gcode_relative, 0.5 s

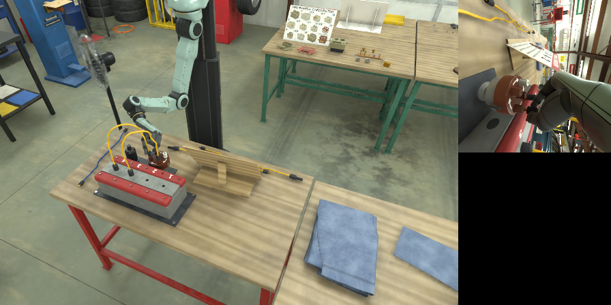R 660 -129 164, 76 -5 -65, 13 99 7, 3, tips 19 40 148, 21 71 150, 8 54 76, -14 52 67. Base. Camera 1749 381 1186, -73 -8 -67, -9 100 -2

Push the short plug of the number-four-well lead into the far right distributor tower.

G91 G1 X-0.1 Y-0.2 Z-4.0 A0.3 B0.1 C0.0 S0.0
M100 (thumb) 1.4 0.7 -0.8
